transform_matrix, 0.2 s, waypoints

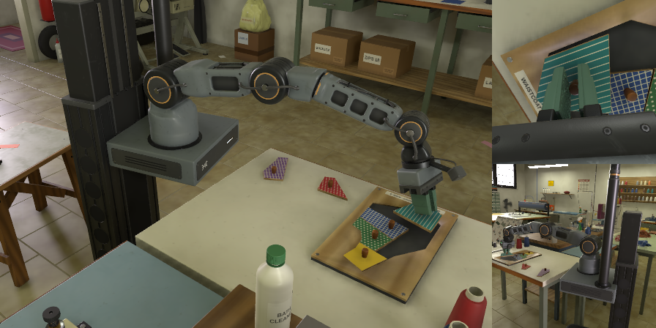R 765 -76 62, 34 -16 -93, -43 -90 -1, 13. Base. Camera 723 -1049 677, -33 80 -50, 92 39 1
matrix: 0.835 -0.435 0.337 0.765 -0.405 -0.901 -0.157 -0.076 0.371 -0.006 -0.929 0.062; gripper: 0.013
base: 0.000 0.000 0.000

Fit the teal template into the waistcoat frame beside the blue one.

matrix: 0.839 -0.423 0.341 0.768 -0.395 -0.906 -0.152 -0.075 0.374 -0.007 -0.928 0.051; gripper: 0.000
